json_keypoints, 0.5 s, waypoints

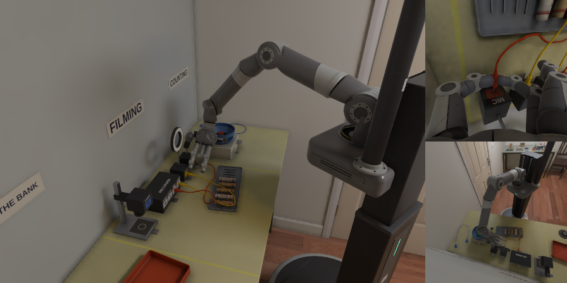R 640 275 25, -17 36 -92, -60 70 38, 5, tips 0 -17 157, 30 94 177, 0 12 160, -30 94 176. Base. Camera -379 960 834, 70 -52 -49, -60 -80 -1
{"arm": {"points": [660.4, 232.2, 135.6, 647.8, 266.6, 20.7, 632.9, 284.2, 30.3], "thumb": [0.0, -16.5, 157.1], "index": [30.3, 94.1, 176.6], "middle": [0.0, 11.8, 160.3], "ring": [-30.3, 94.0, 176.0]}, "base": [0.0, 0.0, 0.000]}

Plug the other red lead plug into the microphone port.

{"arm": {"points": [664.8, 234.5, 134.5, 651.2, 274.8, 21.8, 638.4, 287.9, 29.8], "thumb": [0.0, -7.8, 152.7], "index": [30.3, 94.0, 176.7], "middle": [0.0, -2.6, 152.1], "ring": [-30.3, 94.0, 175.9]}, "base": [0.2, 0.0, 0.000]}
